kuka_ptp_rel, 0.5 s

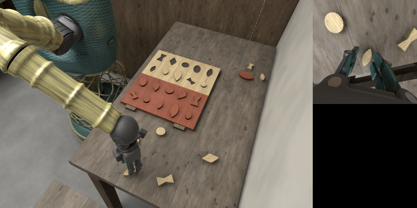R joints 157 42 -4 104 -46 -54 128, 657 -538 52, 0 0 -100, 87 -49 0, 43. Torso joints 476. Base. Camera 906 -813 852, -29 55 -78, 88 47 0

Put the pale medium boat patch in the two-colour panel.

PTP_REL {A1 -0.41, A2 0.17, A3 -0.52, A4 -0.90, A5 0.35, A6 0.23, A7 0.02}
